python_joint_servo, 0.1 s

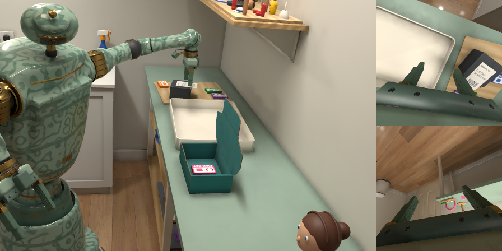R joints 90 108 -74 137 96 -68 42, 425 -423 170, 58 3 -81, -17 98 -9, 110. L joints 120 97 -90 73 131 -131 60, 338 699 174, 1 0 -100, -60 80 -1, 72. Torso joints 219. Base. Camera 969 -927 784, -31 84 -44, 92 39 10
right.servo_j([1.574, 1.883, -1.289, 2.393, 1.672, -1.187, 0.738])
right.gripper.move(0.110)
left.servo_j([2.088, 1.697, -1.573, 1.276, 2.295, -2.291, 1.047])
left.gripper.move(0.072)
torso.move(0.219)
base.move(0.000, 0.000, 0.000)

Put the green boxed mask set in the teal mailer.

right.servo_j([1.573, 1.878, -1.281, 2.399, 1.673, -1.201, 0.753])
left.servo_j([2.087, 1.693, -1.579, 1.261, 2.290, -2.280, 1.030])
base.move(0.001, 0.010, 0.000)
